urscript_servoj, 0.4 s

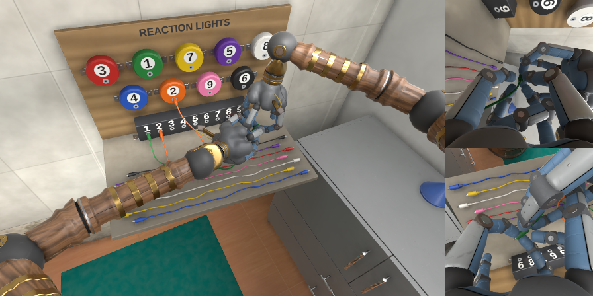R joints 38 77 -82 88 87 -95 16, 730 -170 161, -10 16 -98, 84 54 0, 7, tips 0 -13 161, 124 0 174, -1 14 161, -116 0 177. L joints 41 68 -104 112 19 -22 -86, 711 -141 174, 51 -79 -34, 73 18 67, 22, tips 0 22 178, 20 0 178, 0 -20 178, -21 0 178. Torso joints 394. Base. Camera 169 184 821, 60 -24 -77, -33 -94 4
servoj([0.6650, 1.3420, -1.4243, 1.5323, 1.5119, -1.6558, 0.2875]) # right
rq_move(246) # right
set_thumb([0.000, -0.013, 0.161]) # right
set_index([0.124, 0.000, 0.174]) # right
set_middle([-0.001, 0.014, 0.161]) # right
set_ring([-0.116, 0.000, 0.177]) # right
servoj([0.7172, 1.1883, -1.8115, 1.9504, 0.3365, -0.3921, -1.5037]) # left
rq_move(226) # left
set_thumb([0.000, 0.022, 0.178]) # left
set_index([0.020, 0.000, 0.178]) # left
set_middle([0.000, -0.020, 0.178]) # left
set_ring([-0.021, 0.000, 0.178]) # left
set_torso([0.394])
set_base([0.000, 0.000, 0.0000])

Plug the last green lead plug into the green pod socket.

rq_move(255) # right
set_thumb([0.000, -0.007, 0.157]) # right
set_index([0.129, 0.000, 0.171]) # right
set_middle([0.000, 0.005, 0.155]) # right
rq_move(240) # left
set_thumb([0.000, 0.016, 0.179]) # left
set_index([0.016, 0.000, 0.179]) # left
set_middle([0.000, -0.014, 0.179]) # left
set_ring([-0.015, 0.000, 0.179]) # left
set_base([0.000, 0.000, 0.0001])
